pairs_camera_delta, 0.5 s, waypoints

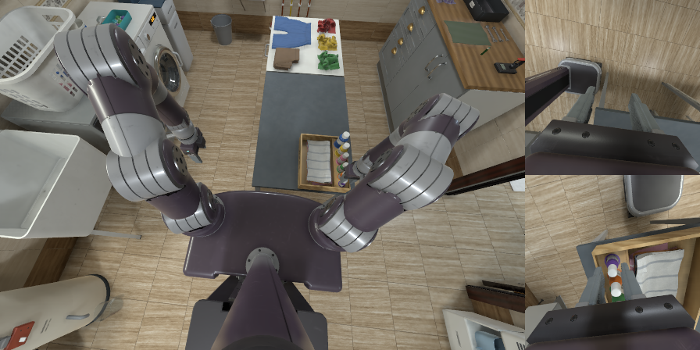R 402 24 835, 0 36 93, -100 -9 3, 32. L -264 -92 743, 0 36 93, 10 -93 36, 60. Base. Camera 1712, 0 -36 -93

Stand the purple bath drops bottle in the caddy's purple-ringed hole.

R: position x=-10 y=-18 z=-47 rotation rx=-0.3 ry=+0.3 rz=-0.6 grip=+12 | L: position x=-1 y=+0 z=+0 rotation rx=+0.3 ry=+0.4 rz=-0.3 | base forward=+0 left=+0 turn_left=+0.0
